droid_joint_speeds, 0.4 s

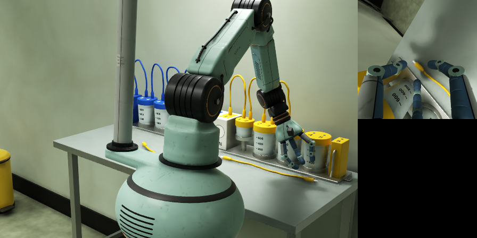R joints -9 49 99 -53 43 -44, 518 -48 76, 7 -53 -85, -12 84 -53, 50, tips 0 -33 146, 29 17 146, -29 16 147. Torso joints 315. Base. Camera -970 -802 676, 72 64 -27, 67 -75 0

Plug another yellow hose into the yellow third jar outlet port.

[0.42, -0.07, -0.18, 1.43, -0.29, -1.53, 0.64, 0.000, 0.000, 0.000, 0.000, 0.000, 0.000, 0.000, 0.000, 0.000, 0.000, 0.000, 0.000, 0.000]
